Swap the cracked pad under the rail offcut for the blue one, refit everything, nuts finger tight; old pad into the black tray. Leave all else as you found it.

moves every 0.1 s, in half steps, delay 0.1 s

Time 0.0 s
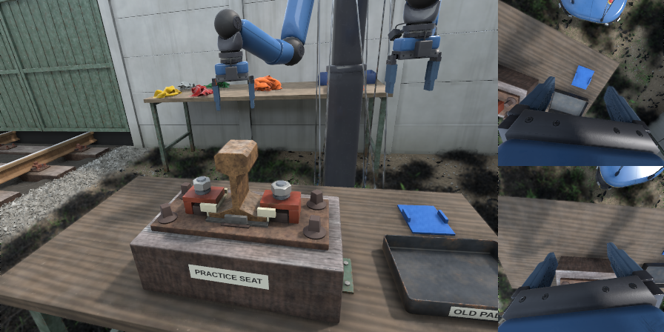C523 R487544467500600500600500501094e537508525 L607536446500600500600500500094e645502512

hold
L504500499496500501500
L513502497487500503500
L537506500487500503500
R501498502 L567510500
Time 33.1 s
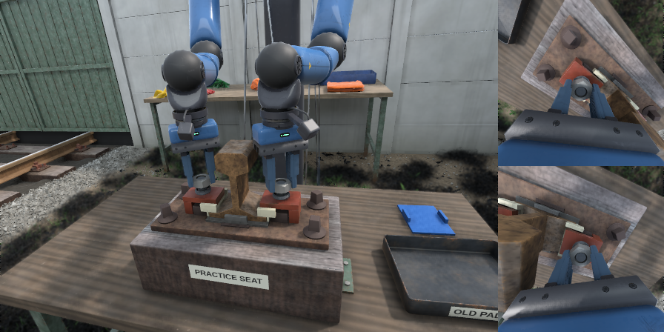C523 R470567389501600500409500460036e469506469 L513567378500600500408500460036e551508448

R500500500498386500500 L502500501500384500500
R502500500498384500500 L502500501500384500500
R502500500498384500500 L500500500500386500500
R502500500498384500500 L500500500500386500500
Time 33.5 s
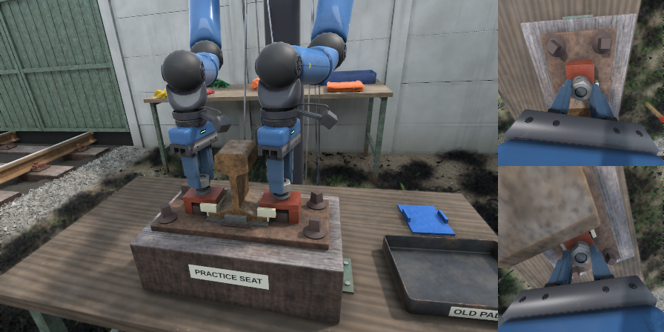C523 R470567389501600500472500404036e469506468 L513567378500600500472500404036e551508448

R502498500498386500500 L500500500500384500500
R502498500498386500500 L500500500500384500500
R502498500498384500500 L500500500500384500500
R502498500498384499500 L502500500500386500500
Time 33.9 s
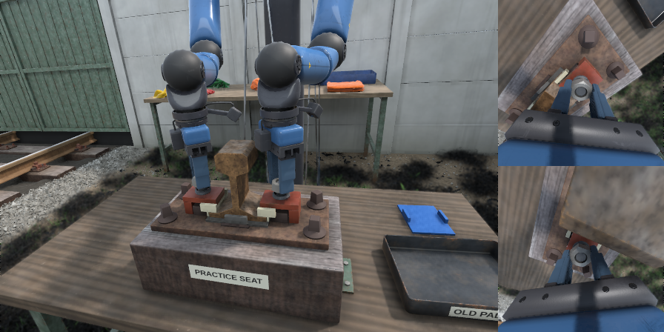C523 R470567388500600501555500416036e469506468 L513567378500600500555500417036e551508448

R502498500498384499500 L502500500500384500500
R500498500498384499500 L502498500500384500500
R500498500498384499500 L502498500500384500500
R500498500498386499500 L502498500500384500500
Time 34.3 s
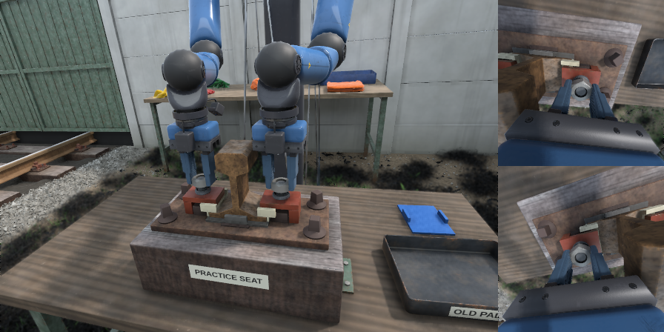C523 R470567388500600500599500489036e469506468 L513567378500600500599500489036e551508448

R500498500498386499500 L502498500500384500500
R500498500498384499500 L502498500500386500500
R500498500498384499500 L502498500500386500500
R500498500498386499500 L502498500500384500500
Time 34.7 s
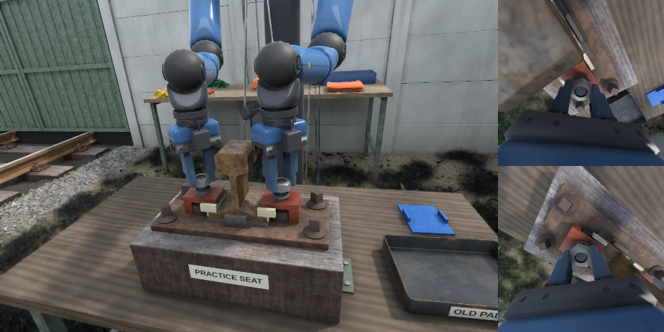C523 R470567388500600500573500569036e469506469 L512567378500600500573500569036e551508448

R500498500500384498500 L502498500500384500500
R500498500500384500500 L502498500500384500500
R500498500498386499500 L502498500500384500500
R500498500498386499500 L502498500500384500500
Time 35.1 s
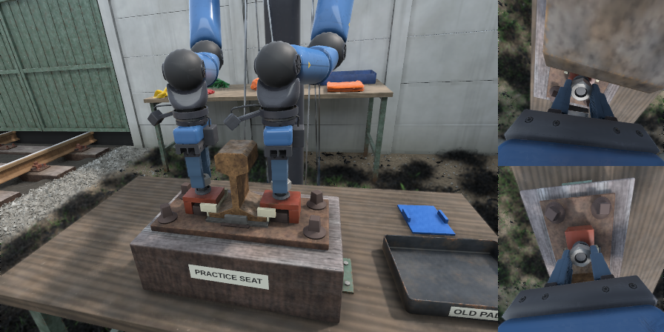C523 R470567389500600500494500600036e469506469 L512567378500600500494500600036e551508448

R500498500498386500500 L502498500500386500500
R500498500498394500511 L502498500500396500511
R500498500498434500500 L502498501500434500500
R500498500500474500500 L502498501500474500500
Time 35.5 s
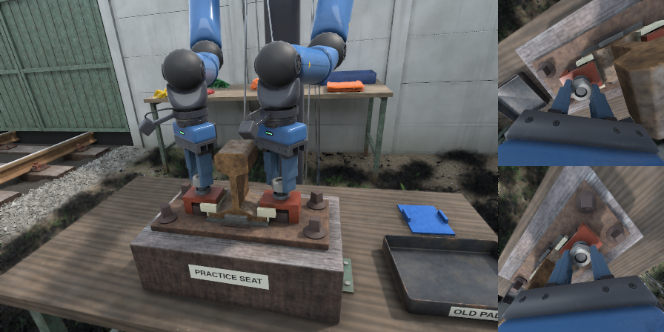C523 R470566388500600500431500572043e469506469 L512567378500600500430500572036e551508448

L502500501500494500500
hold
L500498500
hold
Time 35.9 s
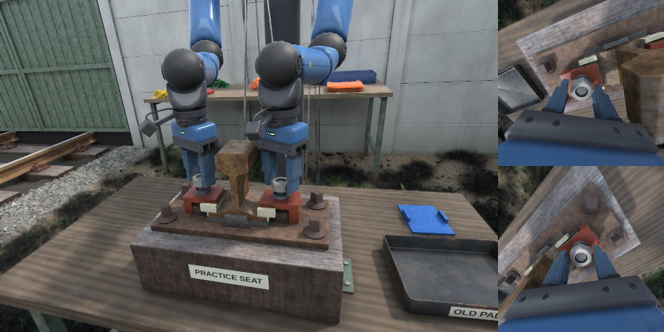C523 R470566388500600500429500570047e469506468 L513567378500600500428500570047e551508448

hold
hold
R500500500498548500500 L498500500500548500500
R500502500498596500500 L498500500500598500500
R500502500500612500500 L500500500500614500500
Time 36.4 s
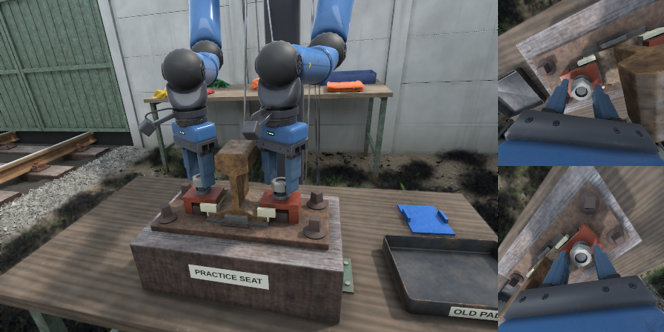C523 R470567388500600499448501585047e469507469 L512567378500600500448500585047e550508448

R500500500500614498500 L500500502500614500500
R500498500500616498500 L500500502500614500500
R500500502502616500500 L500500500500616500500
R500500500502614500500 L500500500500616500500
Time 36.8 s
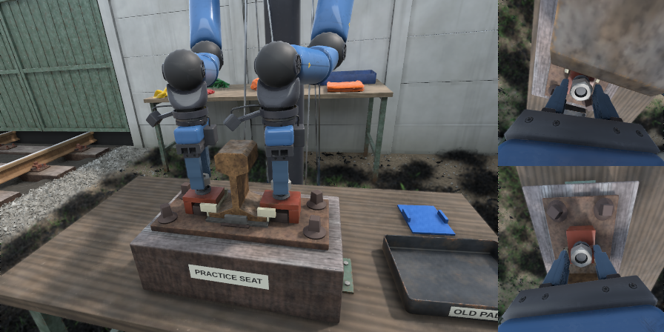C523 R470567388500600499532501595047e469507469 L512567378500600500531500595047e550508448

R500500500500614500500 L500500500500616500500
R500498500500616500500 L500500500500616500500
R500500502500616498500 L500500500500614500500
R500500500500614498500 L500500502500614500500
